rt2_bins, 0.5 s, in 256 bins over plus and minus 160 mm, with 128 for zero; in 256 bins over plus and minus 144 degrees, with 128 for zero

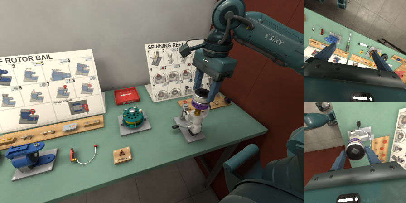R 329 -353 210, 0 0 -100, 99 -15 0, 59. L 379 365 354, 0 0 -100, 0 100 0, 110. Base. Head -29 38. Camera 105 -42 444, 69 -38 -62, -48 -88 0

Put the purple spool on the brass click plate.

0 128 128 109 128 128 128 141 128 128 128 128 128 128 0 128 128 128 128 128
